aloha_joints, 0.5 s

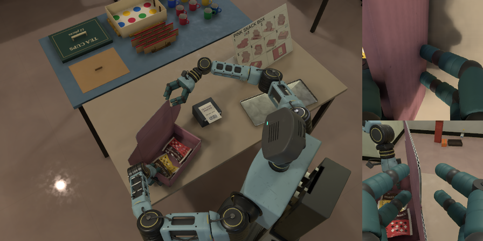R joints 66 46 -64 75 141 -56 15, 596 -105 1062, 19 94 -26, 98 -20 0, 28, tips 19 -22 131, 19 22 131, -19 22 131, -19 -22 131. L joints 77 41 -106 79 104 -52 -60, 515 159 786, 1 -36 -93, -1 93 -36, 4, tips 18 3 127, 19 -17 129, -19 -17 129, -19 3 127. Torso joints 697. Base. Camera 43 522 2224, 33 -41 -85, -81 -59 -2
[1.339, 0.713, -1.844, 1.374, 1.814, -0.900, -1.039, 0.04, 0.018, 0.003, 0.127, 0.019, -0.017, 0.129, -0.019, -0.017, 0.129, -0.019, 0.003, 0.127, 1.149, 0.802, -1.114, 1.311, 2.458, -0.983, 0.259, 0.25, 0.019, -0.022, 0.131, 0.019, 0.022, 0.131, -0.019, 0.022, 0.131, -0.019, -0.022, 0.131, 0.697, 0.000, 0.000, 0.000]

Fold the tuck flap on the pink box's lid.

[1.322, 0.703, -1.841, 1.353, 1.824, -0.892, -1.057, 0.00, 0.018, -0.007, 0.122, 0.019, 0.005, 0.119, -0.019, 0.005, 0.119, -0.019, -0.015, 0.117, 1.127, 0.774, -1.114, 1.346, 2.428, -0.917, 0.248, 0.23, 0.019, -0.019, 0.131, 0.019, 0.019, 0.131, -0.019, 0.019, 0.131, -0.019, -0.020, 0.131, 0.697, 0.000, 0.000, 0.000]
